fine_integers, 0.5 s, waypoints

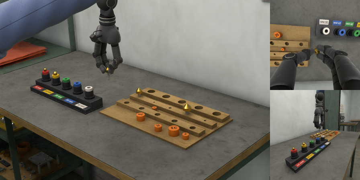R 698 -111 155, 0 7 -100, -11 99 7, 5, tips 0 -12 175, 15 14 177, -15 16 177. Camera -223 -1445 751, 57 72 -39, 78 -63 -4
69756,-11122,15514,-1746,31303,1052,465,0,-1237,17541,1517,1370,17699,-1517,1586,17739

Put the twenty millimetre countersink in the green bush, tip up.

63588,327,15514,-1791,31360,1154,0,0,964,16435,1517,-233,16946,-1517,-415,16887
